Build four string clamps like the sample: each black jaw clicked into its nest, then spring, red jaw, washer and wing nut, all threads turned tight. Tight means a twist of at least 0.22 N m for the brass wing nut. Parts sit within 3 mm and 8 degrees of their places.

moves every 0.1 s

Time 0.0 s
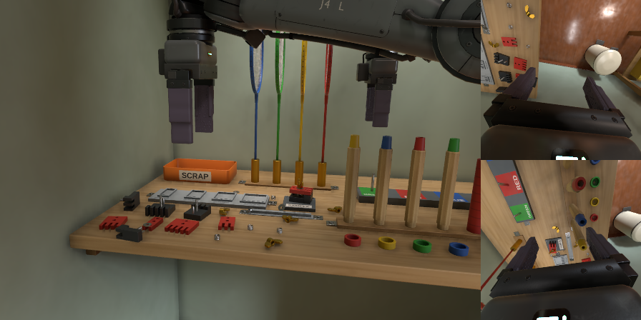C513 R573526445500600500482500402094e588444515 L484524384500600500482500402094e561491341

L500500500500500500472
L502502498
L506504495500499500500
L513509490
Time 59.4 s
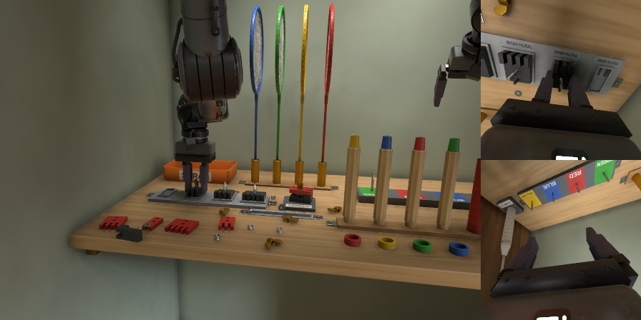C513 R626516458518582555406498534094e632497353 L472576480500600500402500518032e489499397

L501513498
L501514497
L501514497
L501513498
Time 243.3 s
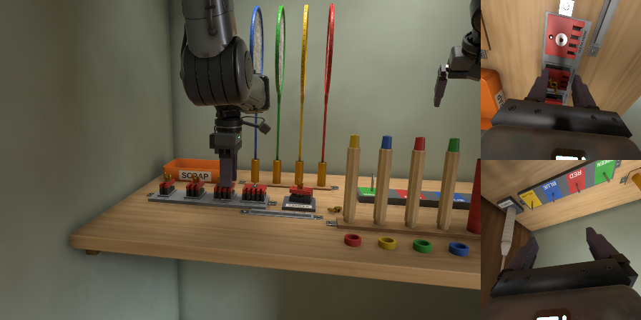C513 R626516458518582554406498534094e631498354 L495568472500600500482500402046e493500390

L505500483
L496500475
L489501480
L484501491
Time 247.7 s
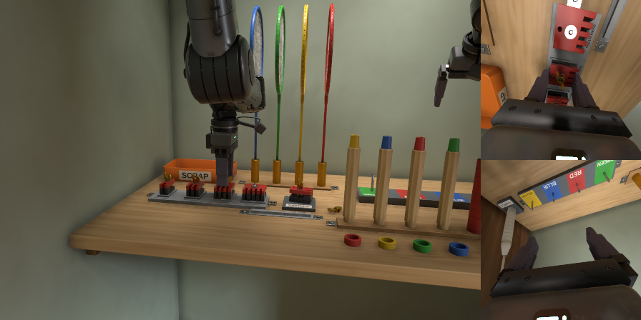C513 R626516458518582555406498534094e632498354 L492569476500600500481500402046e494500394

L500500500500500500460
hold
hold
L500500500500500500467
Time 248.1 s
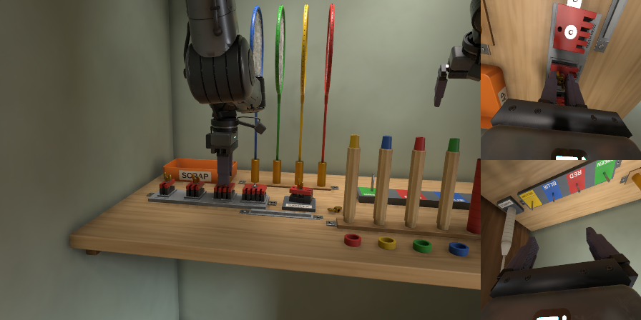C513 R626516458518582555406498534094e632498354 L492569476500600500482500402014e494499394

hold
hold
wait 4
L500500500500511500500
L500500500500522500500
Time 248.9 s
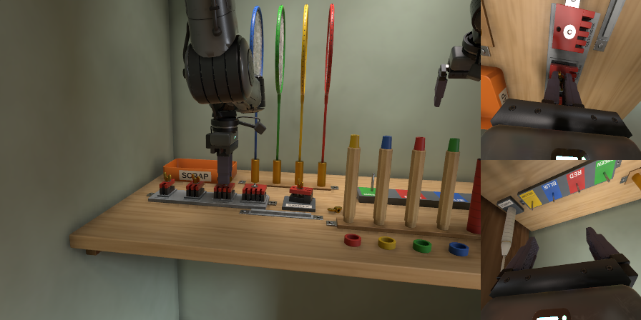C513 R626516458518582555406498534094e632498354 L492569476500600500475500403012e493500393

L500500500500525500500
L500500500500525500500
L500500500500525500500
L500500500500525500500
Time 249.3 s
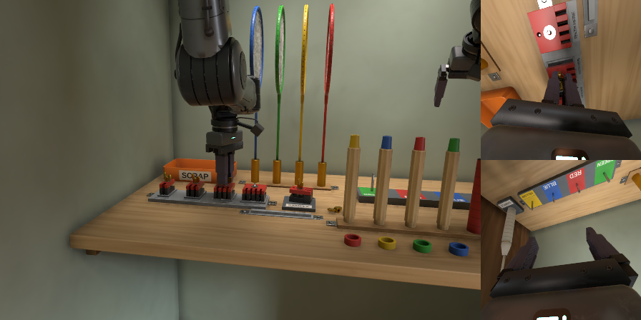C513 R626516458518582554406498534094e631498354 L491569476500600500441500419012e490500391

L500500500500525500500
L500500500500524500500
L500500501500519500500
L500500501500513500500
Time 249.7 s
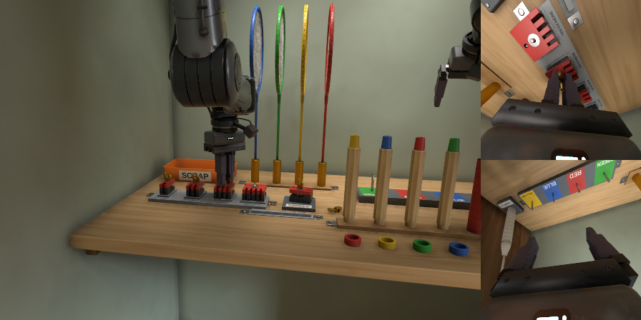C513 R626516458518582554406498534094e631498354 L491569476500600500418500443012e488501389

L500500501500510500500
L500500500500509500500
L500500500500509500500
L500500501500510500500
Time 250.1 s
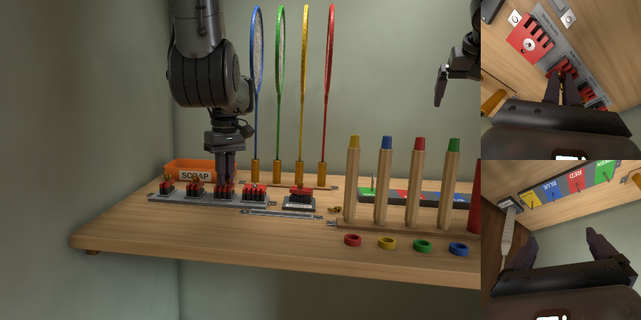C513 R626516458518582555406498534094e631498354 L491569476500600500412500453012e488501389

L500500501500510500500
L500500501500510500500
L500500501500510500500
L500500501500511500500
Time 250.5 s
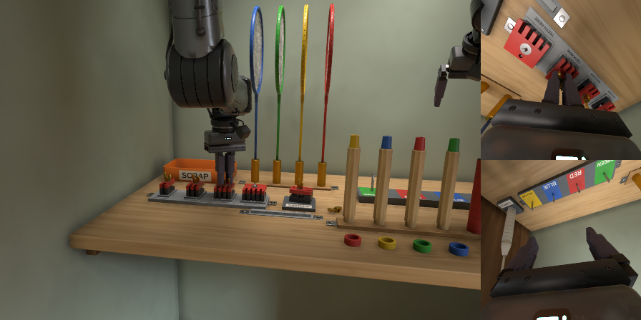C513 R626516458518582554406498534094e632498354 L491569476500600500406500465012e487501388

L500500500500499500500
hold
hold
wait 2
L500500501500499500519
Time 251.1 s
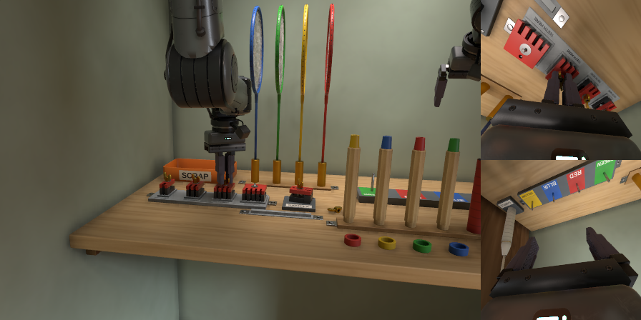C513 R626516458518582555406498534094e631498354 L491569476500600500407500464013e487501388

hold
hold
hold
L500500500
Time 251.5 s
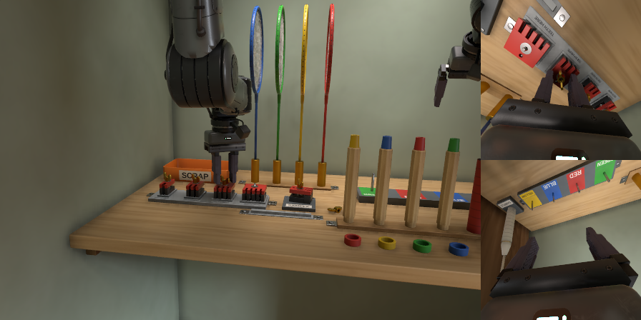C513 R626516458518582555406498534094e632498354 L491569476500600500407500464032e487501388

hold
L500499499
L500494500
L501488500500501500500
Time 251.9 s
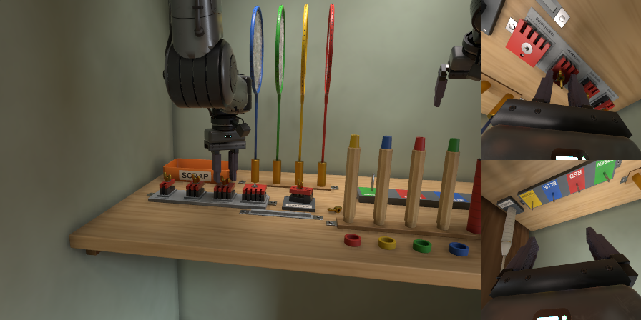C513 R626516458518582555406498534094e631498354 L492567476500600500407500464032e487501388

L504483499500506500500
L509480498500512500522
L518484496500523500500
L525490494500532500500
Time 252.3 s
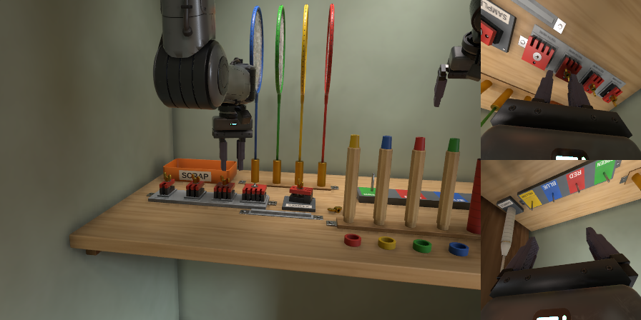C513 R626516458518582555406498534094e631498354 L497559475500600500400500490037e484501387

L530497492499539500500
L533501491499543500500
L534502492500545500500
L534502492500545499500
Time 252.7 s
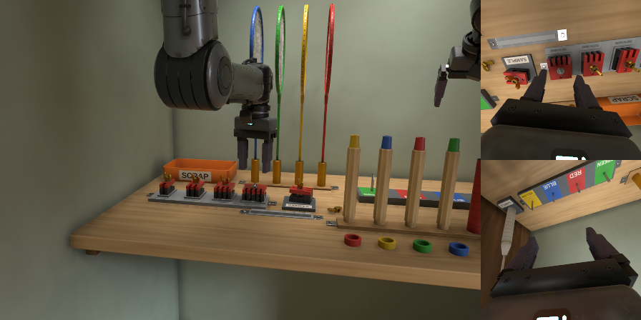C513 R626516458518582554406498534094e631498354 L512559471499600500416500554054e484502385

L534502492500545499500
L535502492500545500500
L535502492500544500500
L534502492500544499500
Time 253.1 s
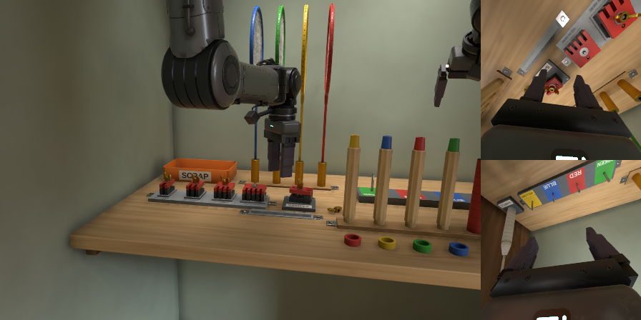C513 R626516458518582555406498534094e632498354 L528560467500600500470500596054e487501386

L534502491500545499500
L534502491500545500500
L534502492500544500500
L534502492499544500500
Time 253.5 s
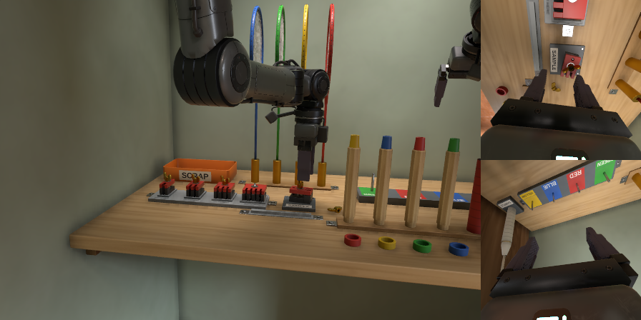C513 R626516458518582555406498534094e632498354 L541561464500600500531500595054e491501389

L534502492499544500500
L532504492500542499500
L527508494500535499500
L521511495500527500500
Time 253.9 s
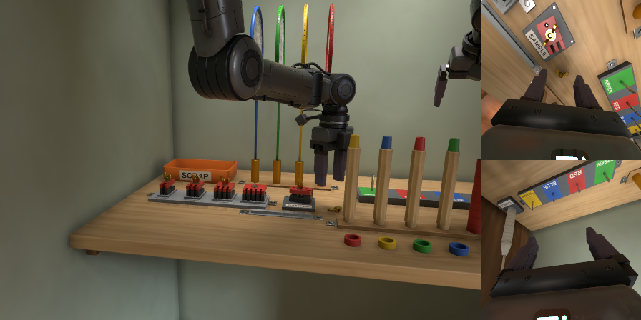C513 R626516458518582555406498534094e632498354 L556564460500600500584500554054e496499396

L513515497500517500500
L505517499499508499500
L501514499
L500510500500500500500
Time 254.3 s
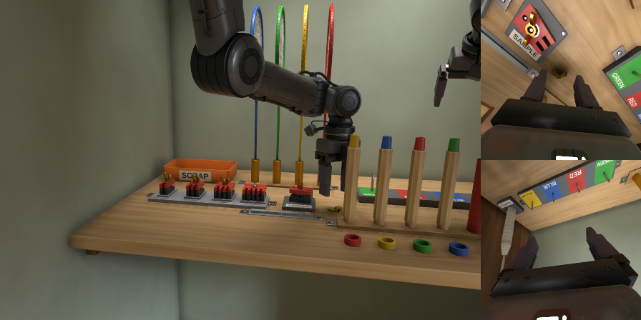C513 R626516458518582555406498534094e632498354 L558571459500600499590500544054e496497401

hold
hold
hold
hold
L499504499500500500493
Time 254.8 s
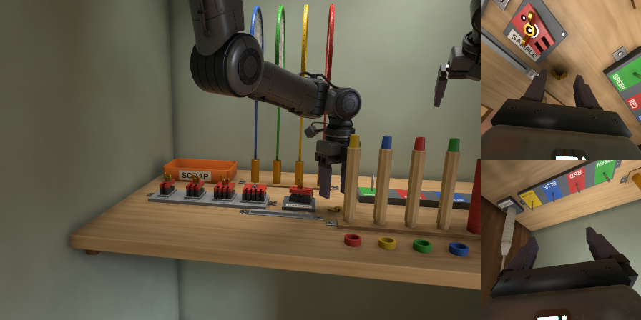C513 R626516458518582555406498534094e632498354 L558571460500600500590500544054e496497401

L499508500
L499512500
L498515500500501500500
L499515500
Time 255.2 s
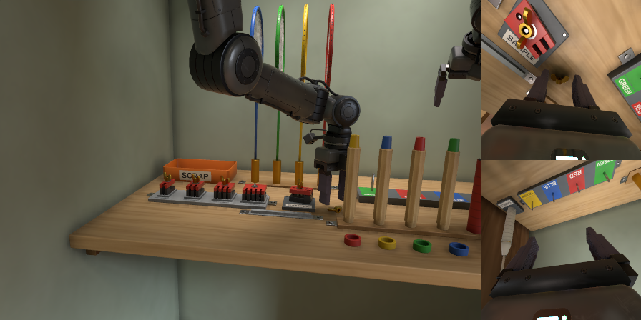C513 R626516458518582555406498534094e632498354 L558576459500600500590500543047e495497403

L499513500
L500509500e500500499
L500506500
hold
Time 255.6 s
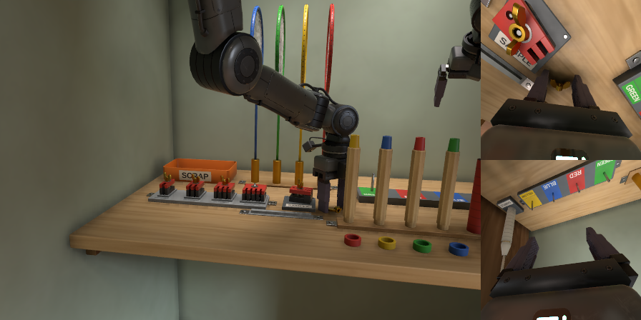C513 R626516458518582555406498534094e631498354 L557581459500600500590500543046e495496404

L500500500501500500460
L500500500501500500460
L500500500500500500460
L500500500500500500460
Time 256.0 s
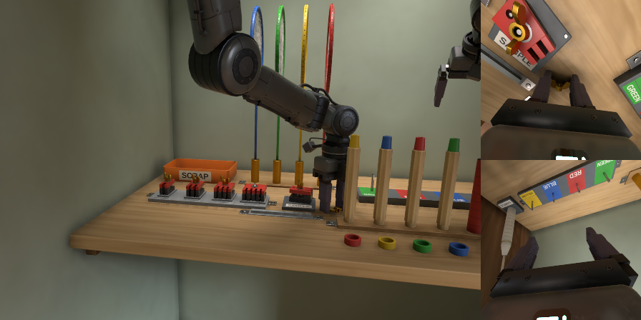C513 R626516458518582555406498534094e631498354 L557581459500600500590500543037e495496404

hold
hold
L500499500
L500494500
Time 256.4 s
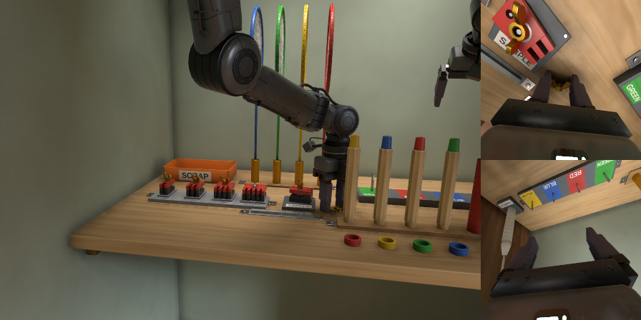C513 R626516458518582555406498534094e631498354 L558580459500600501590500543037e495496404

L500486500
L500474500
L500465500500501499500
L497462500501502496500
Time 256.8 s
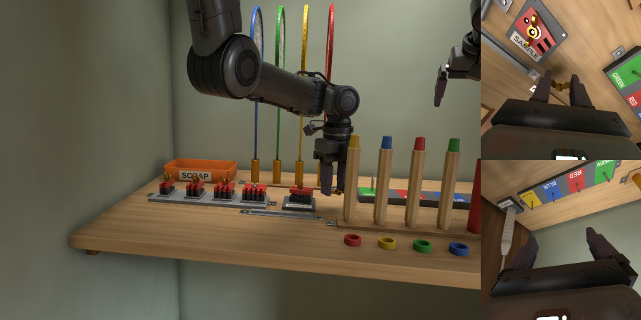C513 R626516458518582555406498534094e631498354 L558568459502600501591498542037e495498400

L492465502504503492500
L482478506510505484500
L473490509516508478500e449508466
L468498510523510478500e426502468
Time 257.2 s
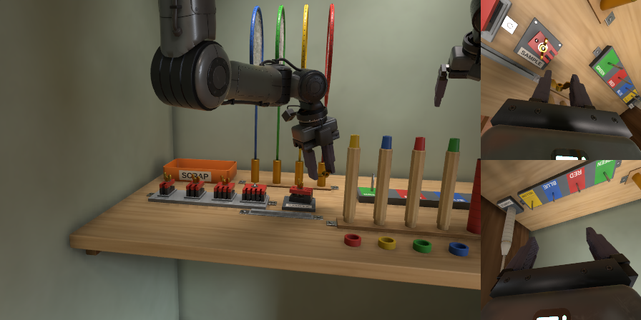C513 R626516458518582555406498534094e632497354 L549559463528594518590468531037e483501387

L468501511529511479500e415492472
L468502511534510483500e423484471
L467501512539508489500e443482469
L465500512543506496500e464485470
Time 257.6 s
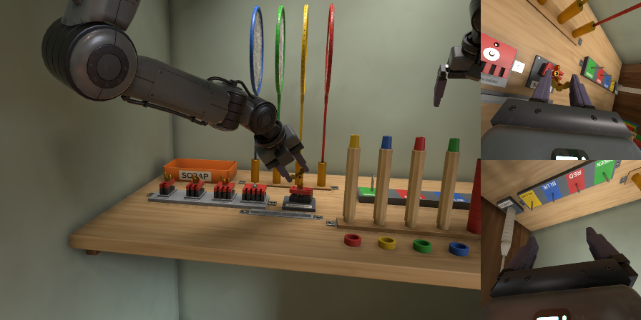C513 R626516458518582555406498534094e632497354 L535560468551566556582443493037e452496374

L463500512546504503500e482491474
L462500512547501508500
L463500510546500512500
L467501507542499515500
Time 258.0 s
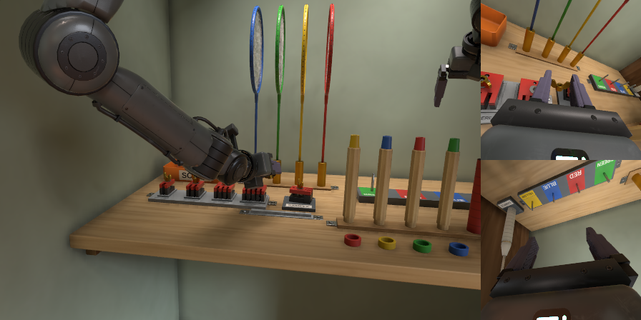C513 R626517458518582554406498534094e632498354 L518560472547522585587473459037e448494367

L474502505535498514500
L482504503525498511500
L490505502514498506500
L495504501506499503500
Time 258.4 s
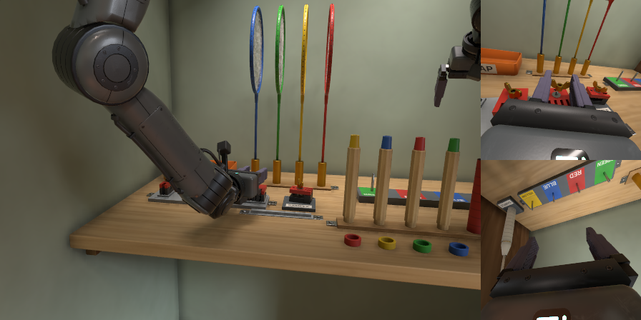C513 R626516458518582555406498534094e632497354 L511561473543500590590499457037e456498370

L498502500502500501500
hold
hold
hold
L500501500
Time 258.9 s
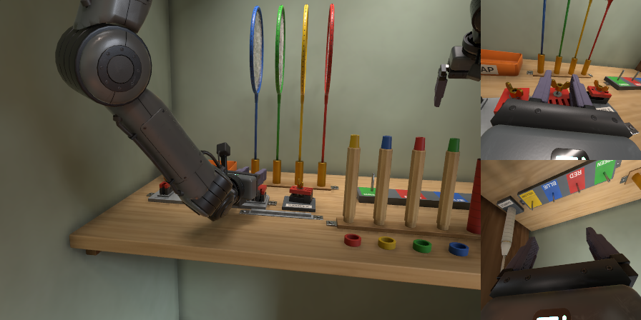C513 R626516458518582555406498534094e632497354 L511561473543499590590500457037e457498370

hold
L500503500
L500505500
L500505500
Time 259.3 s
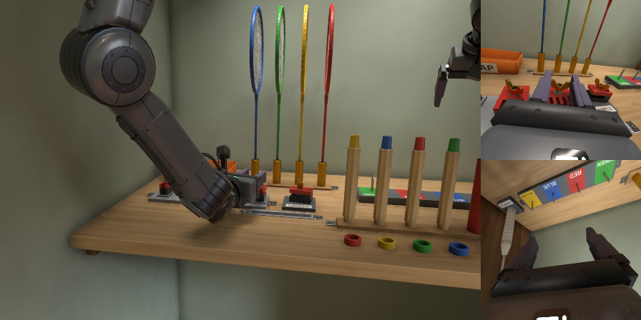C513 R626516458518582555406498534094e632497354 L511563473543499590590500457037e458498371

L500504500
hold
L500500499
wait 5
L500500499500500500510
hold
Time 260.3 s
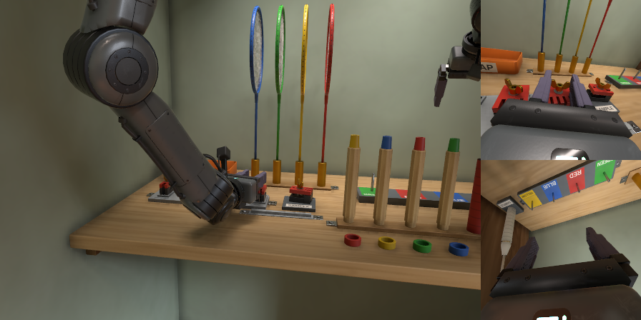C513 R626516458518582555406498534094e632498354 L511563474543499590590500457037e459499371

hold
hold
L499499499
L499494500499500500500
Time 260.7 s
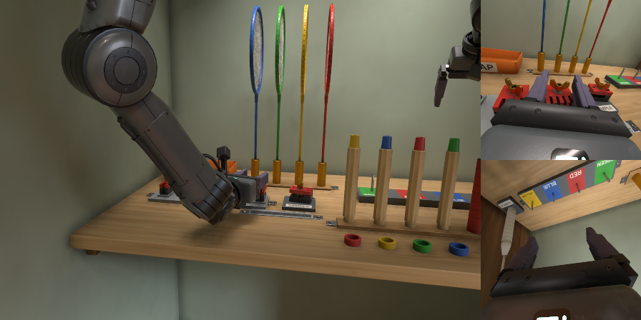C513 R626516458518582555406498534094e632497354 L511563473543499590590500457047e459498371

L500489501498500500500
L500486501492499500500
L500486501483498501500
L499493500472497501500
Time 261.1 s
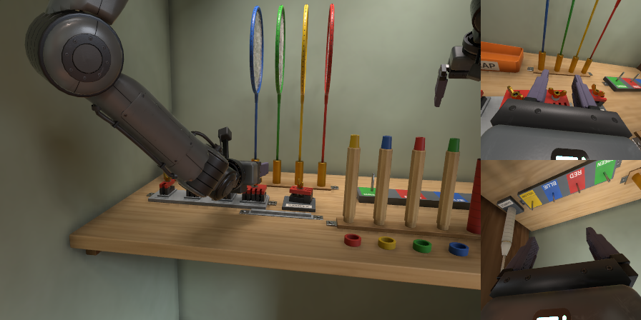C513 R626516458518582555406498534094e632497354 L511558474541517590591492460047e449495367

L499500499463495501500
L499505498459492500500
L499507497457489499500e493497510
L499507497458483496500e508506513
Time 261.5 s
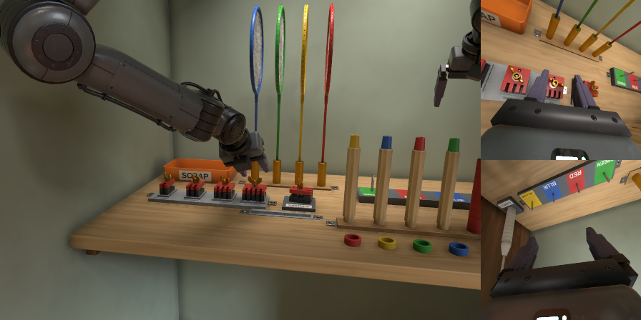C513 R626516458518582555406498534094e632497354 L511560473531567567595472485047e440490369

L498506497461477495500e525514514
L498505497464472495500e544521511
L498504498467468495500e566525509
L499503498469464497500e578522511
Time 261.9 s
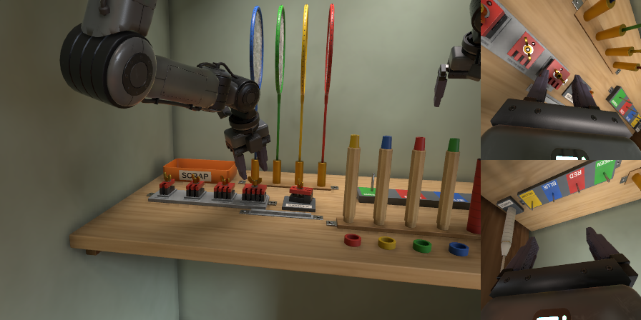C513 R626516458518582555406498534094e632498354 L509561472514593534586471543047e458498373

L500503497472463499500
L502502497476464501500
L501502497480468502500
L501501498485476503500
